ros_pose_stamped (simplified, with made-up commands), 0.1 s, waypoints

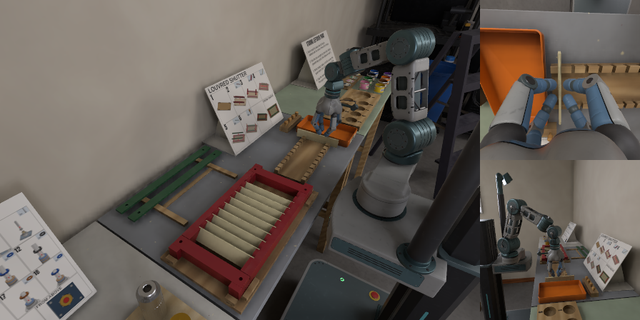R 350 -329 74, 0 1 -100, 70 71 1, 24, tips 0 -22 157, 21 0 157, 0 21 157, -21 0 157. Base. Camera 84 774 696, 43 -68 -59, -84 -54 1
pose: {position: {x: 0.3501, y: -0.3291, z: 0.0742}, orientation: {x: -0.380, y: -0.925, z: -0.005, w: 0.001}}
gripper: {position: 0.0240}
thumb: {thumb_x: 0.0000, thumb_y: -0.0218, thumb_z: 0.1572}
index: {index_x: 0.0215, index_y: 0.0000, index_z: 0.1570}
middle: {middle_x: 0.0000, middle_y: 0.0212, middle_z: 0.1570}
ring: {ring_x: -0.0214, ring_y: 0.0000, ring_z: 0.1574}
base: {forward: 0.0000, left: 0.0000, turn_left: 0.000}

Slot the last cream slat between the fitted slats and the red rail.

pose: {position: {x: 0.3514, y: -0.3299, z: 0.0681}, orientation: {x: -0.380, y: -0.925, z: -0.007, w: -0.002}}
thumb: {thumb_x: 0.0000, thumb_y: -0.0217, thumb_z: 0.1568}
index: {index_x: 0.0214, index_y: 0.0000, index_z: 0.1570}
middle: {middle_x: 0.0000, middle_y: 0.0215, middle_z: 0.1571}
ring: {ring_x: -0.0214, ring_y: 0.0000, ring_z: 0.1573}
base: {forward: 0.0001, left: 0.0000, turn_left: -0.001}
